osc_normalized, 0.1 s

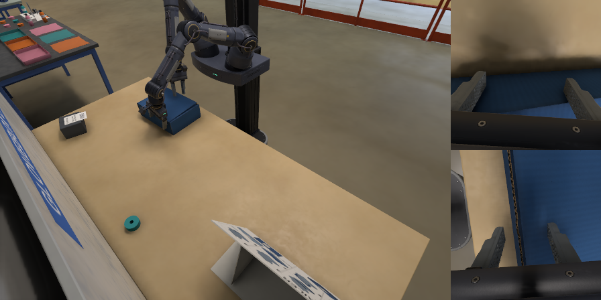R 426 19 902, 23 22 -95, 97 5 24, 53. L 631 94 860, 2 -29 -96, 5 -96 29, 99. Base. Camera 1077 1152 1675, -46 -54 -70, -72 69 -6

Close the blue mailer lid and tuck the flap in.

[-0.002, 0.000, -0.010, 0.000, 0.000, 0.000, 0.03, 0.000, 0.000, 0.000, 0.000, 0.000, 0.000, -0.81, 0.000, 0.000, 0.000]
